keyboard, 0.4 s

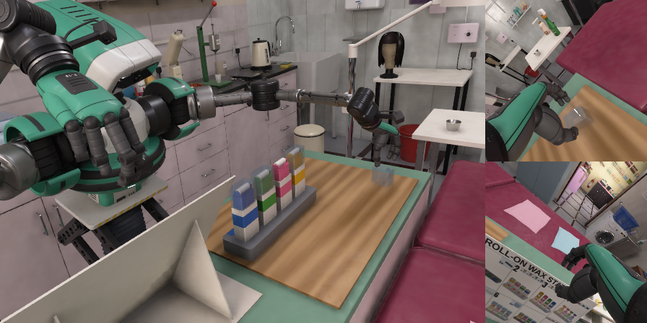R -186 187 428, 1 100 -1, 79 -1 -61, 38, tips 15 20 125, 24 73 125, 6 73 126, -10 41 66, -21 39 59. L 387 458 970, 1 100 0, -82 1 -57, 52, tips 15 -13 124, 24 -81 125, 6 -81 125, -10 -40 66, -22 -39 59. Base. Camera 546, -3 40 91, 100 9 0

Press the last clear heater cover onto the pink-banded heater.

R> x1 L> a2 f13 w2 j1
